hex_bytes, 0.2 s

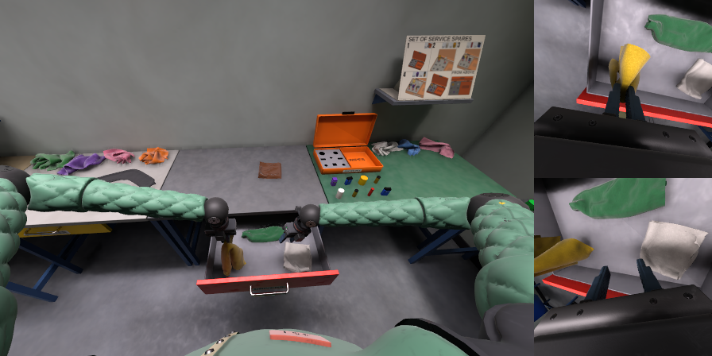R 91 778 386, -38 93 -2, 90 37 24, 48. L -175 707 353, 0 100 0, 100 0 7, 11. Base. Head -5 44. Camera 1580, 0 70 71, 100 0 0

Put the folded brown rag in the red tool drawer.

82E7E672091D83E78397B800800800800800800F01800800800800800
